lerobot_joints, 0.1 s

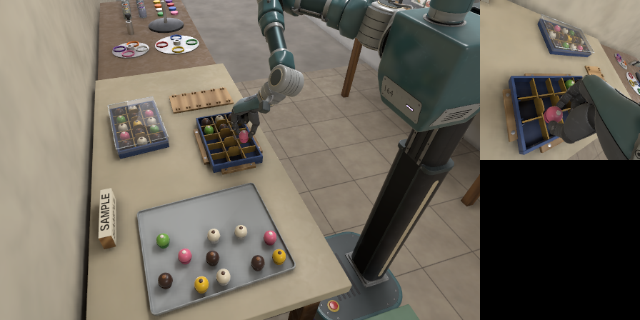R joints 99 58 -126 137 -141 90 -50, 410 -221 948, 3 -1 -100, 75 -66 3, 14, tips 15 26 124, 15 66 126, 7 45 64, -10 42 58, -22 41 52. Torso joints 752. Base. Camera 653 523 1559, -22 -70 -68, -96 29 0
{"j1.pos": 98.8, "j2.pos": 58.0, "j3.pos": -126.4, "j4.pos": 137.4, "j5.pos": -140.8, "j6.pos": 90.4, "j7.pos": -50.4, "grip.pos": 15, "thumb_x.pos": 15.2, "thumb_y.pos": 26.0, "thumb_z.pos": 124.2, "index_x.pos": 15.0, "index_y.pos": 66.0, "index_z.pos": 125.5, "middle_x.pos": 6.6, "middle_y.pos": 44.6, "middle_z.pos": 64.1, "ring_x.pos": -9.7, "ring_y.pos": 41.9, "ring_z.pos": 57.6, "little_x.pos": -21.7, "little_y.pos": 41.5, "little_z.pos": 52.0, "t1.pos": 752.2, "forward.pos": 0.0, "left.pos": 0.0, "turn_left.pos": 0.0}

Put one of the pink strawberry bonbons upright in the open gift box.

{"j1.pos": 98.3, "j2.pos": 71.2, "j3.pos": -125.7, "j4.pos": 137.9, "j5.pos": -145.7, "j6.pos": 87.1, "j7.pos": -60.7, "grip.pos": 0, "thumb_x.pos": 15.9, "thumb_y.pos": 34.3, "thumb_z.pos": 122.6, "index_x.pos": 16.0, "index_y.pos": 59.0, "index_z.pos": 123.4, "middle_x.pos": 6.6, "middle_y.pos": 44.7, "middle_z.pos": 64.0, "ring_x.pos": -10.0, "ring_y.pos": 41.3, "ring_z.pos": 57.8, "little_x.pos": -21.4, "little_y.pos": 41.5, "little_z.pos": 51.9, "t1.pos": 749.8, "forward.pos": 0.0, "left.pos": -0.1, "turn_left.pos": 0.0}
